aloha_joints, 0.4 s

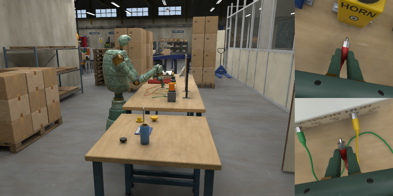R joints 38 -15 -1 93 45 -149 66, 533 -157 951, 21 -2 -98, -9 -100 0, 13. L joints 32 -4 -18 97 40 -122 58, 548 121 931, 43 -1 -90, -3 -100 0, 13. Torso joints 372. Base. Camera 496 -2598 1406, -5 97 -23, 100 5 -1
[0.554, -0.066, -0.313, 1.692, 0.690, -2.131, 1.016, 0.12, 0.655, -0.260, -0.017, 1.623, 0.788, -2.608, 1.156, 0.12, 0.372, 0.000, 0.000, 0.000]

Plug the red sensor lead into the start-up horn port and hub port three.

[0.606, -0.042, -0.350, 1.580, 0.684, -2.005, 0.947, 0.00, 0.855, -0.305, 0.118, 1.235, 0.797, -2.668, 1.202, 0.00, 0.372, 0.000, 0.000, 0.000]
